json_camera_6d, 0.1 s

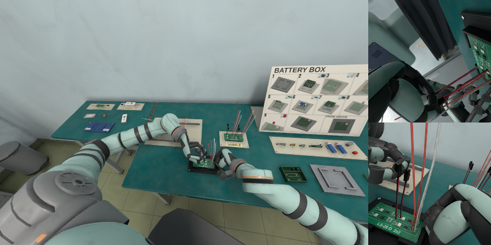R 129 159 523, -45 45 77, 20 -79 58, 0, tips 18 37 68, 14 42 105, 5 37 63. L 85 122 458, 97 24 -4, 19 -67 71, 0, tips 15 -30 90, 16 -46 92, 6 -37 59. Base. Head 29 39. Camera 532, -9 -66 -75
{"right": {"position": [0.129, 0.159, 0.523], "rotation": [-0.872, -0.414, -0.260, 0.201, -0.789, 0.581], "gripper": 0.000, "thumb": [0.018, 0.037, 0.068], "index": [0.014, 0.042, 0.105], "middle": [0.005, 0.037, 0.063]}, "left": {"position": [0.085, 0.122, 0.458], "rotation": [-0.144, 0.699, 0.700, 0.192, -0.675, 0.713], "gripper": 0.000, "thumb": [0.015, -0.030, 0.090], "index": [0.016, -0.046, 0.092], "middle": [0.006, -0.037, 0.059]}, "base": [0.000, 0.000, 0.000], "head": [0.498, 0.681]}

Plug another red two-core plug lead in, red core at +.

{"right": {"position": [0.129, 0.159, 0.525], "rotation": [-0.873, -0.414, -0.258, 0.202, -0.788, 0.581], "gripper": 0.000, "thumb": [0.018, 0.038, 0.068], "index": [0.012, 0.052, 0.106], "middle": [0.005, 0.037, 0.063]}, "left": {"position": [0.085, 0.124, 0.462], "rotation": [-0.130, 0.711, 0.691, 0.203, -0.663, 0.720], "gripper": 0.000, "thumb": [0.015, -0.031, 0.089], "index": [0.015, -0.045, 0.091], "middle": [0.006, -0.037, 0.060]}, "base": [0.000, 0.000, 0.000], "head": [0.497, 0.681]}
